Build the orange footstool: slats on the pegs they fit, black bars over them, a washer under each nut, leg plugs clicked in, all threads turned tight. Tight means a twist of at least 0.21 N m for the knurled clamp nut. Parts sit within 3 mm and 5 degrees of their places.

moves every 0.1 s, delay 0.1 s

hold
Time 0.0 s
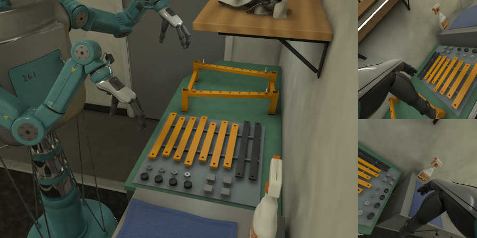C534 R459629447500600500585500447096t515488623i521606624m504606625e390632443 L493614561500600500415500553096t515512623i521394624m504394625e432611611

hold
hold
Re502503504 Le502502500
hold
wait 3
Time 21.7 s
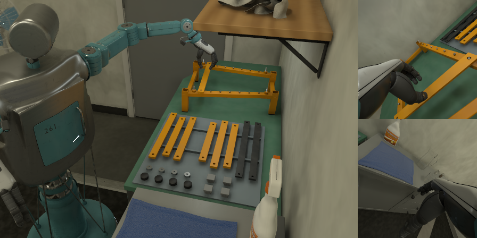C534 R399645380500600500572500430096t515488623i521606624m504606625e315618374 L533667619500600501402500521033t515477625i524430626m506429625e440623614

L500500500
hold
B500503500
B501511499
B502522498
B502533497
B503543496
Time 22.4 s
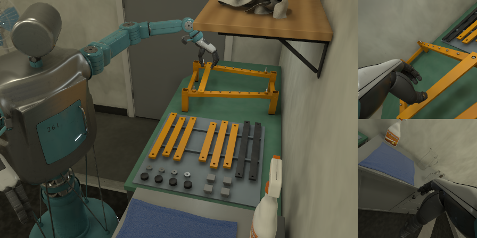C534 R402645385500600500572500430096t515488623i521606624m504606625e319618381 L537666623501600501402500522033t515477625i524430626m506429625e446623620

B504551495
B504557495
B504561495
B504563494
B505563494
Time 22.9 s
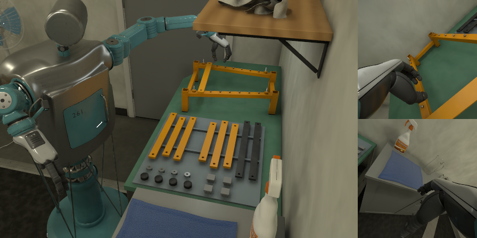C534 R418645409500600500570500429096t515488623i521606624m504606625e336618408 L558667645500600501403500524033t515477625i524430626m506429625e467623645

B505560495
B504556495
B503550495
B503542496
B502533497
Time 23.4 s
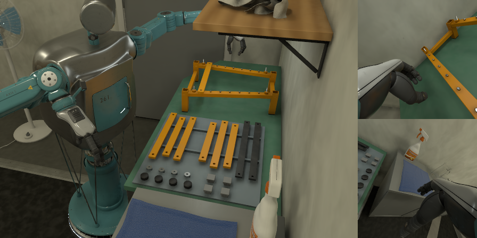C534 R435644434500600500569500427096t515488623i521606624m504606625e352618433 L580667667500600501403500526033t515477625i524430626m506429625e488623667

B502522498
B501511499
hold
hold
hold
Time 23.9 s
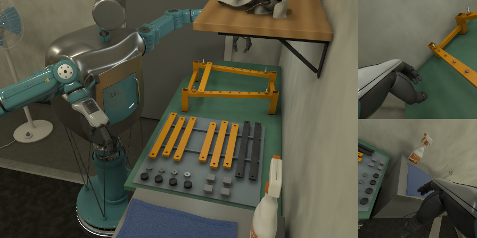C534 R440645440500600500568500427096t515488623i521606624m504606625e355618438 L585667672500600501403500526033t515477625i524430626m506429625e492623671

hold
hold
hold
hold
hold
Le501507500
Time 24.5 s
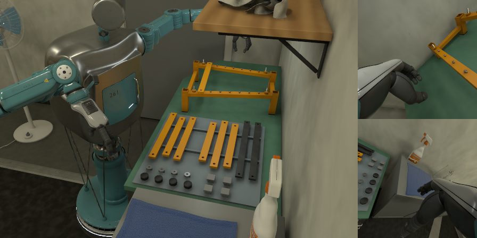C534 R439645440500600500568500427096t515488623i521606624m504606625e355618438 L585667672500600501403500526033t515477625i524430626m506429625e492623671

hold
Le501511500
hold
Re500499500 Le502511499
hold
